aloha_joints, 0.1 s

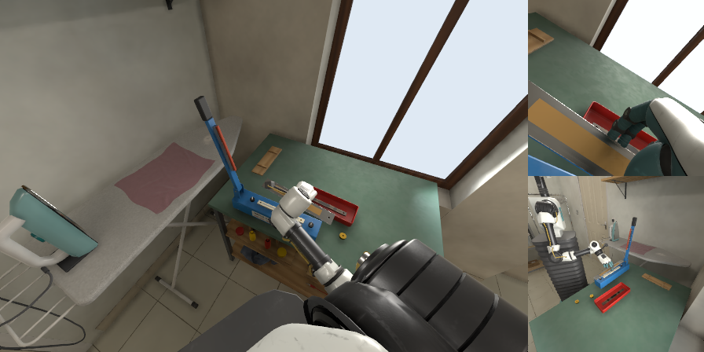R joints -8 17 107 -25 -77 74, 391 -419 152, 18 -11 -98, 42 -89 17, 43, tips 16 17 125, 24 75 126, 7 74 125, -10 43 55, -22 42 51. Torso joints 449. Base. Head -33 46. Camera 57 -48 793, 58 -37 -72, -54 -84 0
[-0.133, 0.305, 1.868, -0.437, -1.335, 1.287, 0.44, 0.016, 0.017, 0.125, 0.024, 0.075, 0.126, 0.007, 0.074, 0.125, -0.010, 0.043, 0.055, -0.022, 0.042, 0.051, 0.449, 0.000, 0.000, 0.000, -0.569, 0.808]

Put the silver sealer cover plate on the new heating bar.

[0.021, 0.177, 1.743, -0.408, -1.415, 1.110, 0.29, 0.018, 0.039, 0.120, 0.023, 0.064, 0.124, 0.006, 0.064, 0.122, -0.010, 0.044, 0.055, -0.021, 0.042, 0.051, 0.449, 0.000, 0.000, 0.000, -0.569, 0.807]
